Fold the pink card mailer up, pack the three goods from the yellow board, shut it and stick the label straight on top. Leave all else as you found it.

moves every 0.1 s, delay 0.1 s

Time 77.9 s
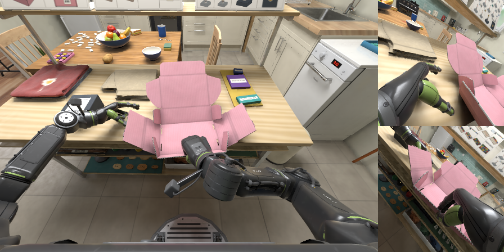C550 R500612309490596526464472589000t515542623i518556625m504554624r488550622l472552610e581609283 L439611356590544499499500400096t515512623i524394624m506393625r490460566l478461560e385594258 E500550

R501500499t505532481i502477489
Rt502532481
hold
hold
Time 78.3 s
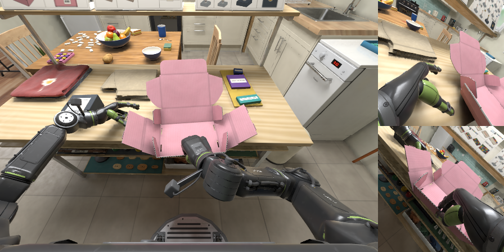C550 R500612309490596526464472589000t517543623i520556625m503552624r488550622l472552610e581609283 L439611356590544499499500400096t515512623i524394624m506393625r490460566l478461560e385594258 E500550

R500498513497502499500e497493508 L508498509497502499500
R500495526494503498500e494489514 L516497519495503498500
R500494533493504498500t501531482i499476488e492489516 L520496524494504498500
R500495533493504498500e491490515 L519497523494504498500
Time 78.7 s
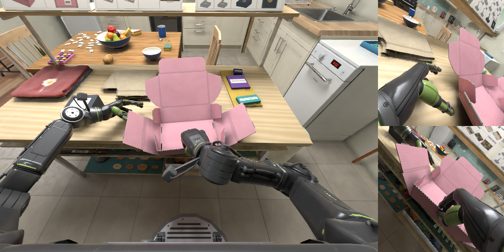C550 R500611318493598520467479592000t517543622i520556625m503553624r488551622l472552610e579605288 L444611363591541493495494400096t515512623i524394624m506393625r490460566l478461560e390595267 E500550

R500495532493503498500t501530483r501495497e490490515 L519495523494504498500
R500497530494503498500e491490513 L519495523494504498500
R500500518497502499500 L519496522494504498500
R501503506 L518496520495504498500
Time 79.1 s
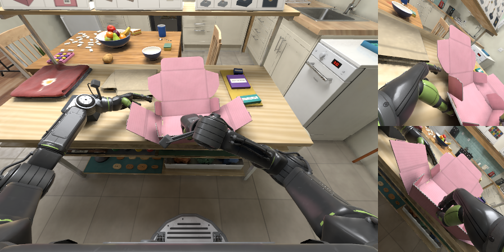C550 R499610329496599512470488595000t517543622i521556625m503553624r488550621l472552610e575602292 L452609372591537483488485402096t515513623i524394624m506393625r490460566l478461560e400593281 E500550

R502504499500501500500t500530483m502491495 L512497512
L505497504
R501503498
hold
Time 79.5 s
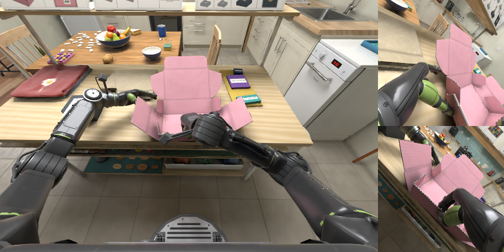C550 R499610329496599512471487595000t517543622i521556625m505553624r488549621l472552610e575602292 L455609376591535480486483403096t514513623i523395624m506393625r490460566l478461560e403591286 E500550

R501503499499499499500 L501499499499500500500
R500503502498498499500t499530483 L502499498496499499500
R500503505496497498500 L502498497492497498500t501500500i501499499
R500503506495495498500 L503498497490496497500i500499500
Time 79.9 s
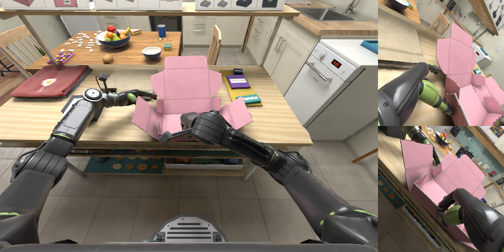C550 R499610331497599510468490594000t517543622i521556625m505552624r488549621l472552610e575601293 L455608375592533480488477404096t514512623i524395624m506393625r490460566l478461560e403591286 E500550

R501503506495495498500 L503498498490497497500
R501504504 L507498500488499499500
R501504501t498529484i498475488 L510498502487501500500
L512498502486502501500t501499500
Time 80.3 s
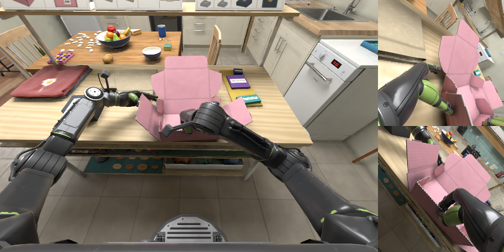C550 R499610333498600505464494593000t517543622i521556625m505552624r488548620l472552610e575599295 L458608375594526477489461409096t515513623i524394624m506393625r490460566l478461560e404589288 E500550

L512498502486502501500
L515498502489502502500
L517498501492502502500
Rt497529484i498475487r500499499 L519498500493502501500
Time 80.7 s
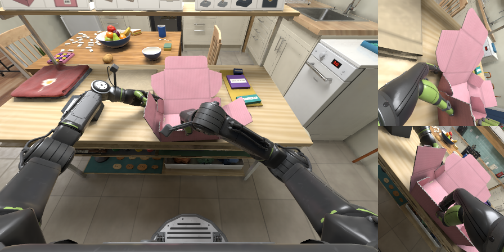C550 R499610332498600506464494593000t517543622i521556625m505552624r488548620l472552610e575599294 L463607376592523470487445417096t515513622i523394624m506393625r490460566l478461560e409585294 E500550

L518498498494502501500
L513495490501502501500i500501500e493500495
L507492481509501500500t502499500
L503492476512500499500i501501500
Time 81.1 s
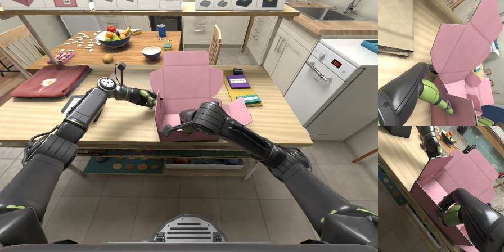C550 R499609332498600505464494593000t517543622i522556625m505552624r488548620l472552610e575599294 L468606372591524468485446417096t515512622i523394624m506393625r490460566l478461560e406586292 E500550

L503492476512501498500
L503492478511501498500t500502499
Rt496529484 L503493481509501499500t500504498
L503494482509501499500
